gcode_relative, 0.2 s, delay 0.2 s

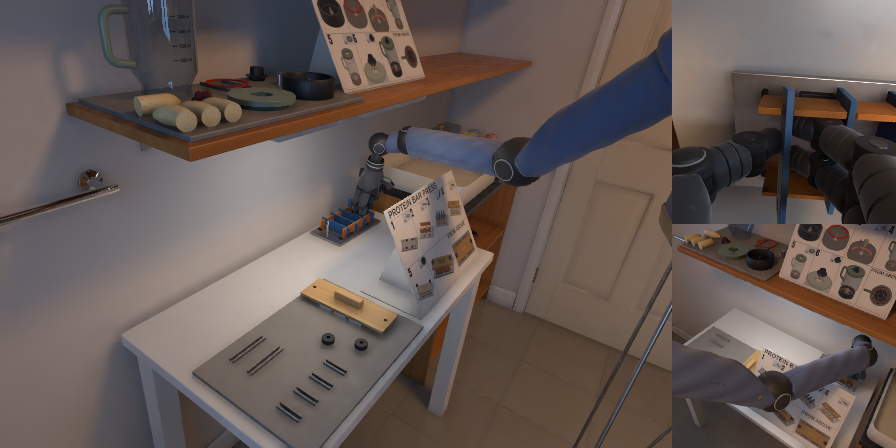R 756 -873 53, 14 -9 -99, 34 94 -3, 0, tips 0 -11 175, 15 10 178, -15 10 177. Base. Camera 443 531 732, 25 -85 -46, -95 -31 6

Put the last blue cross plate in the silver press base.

G91 G1 X0.0 Y-0.1 Z-1.7
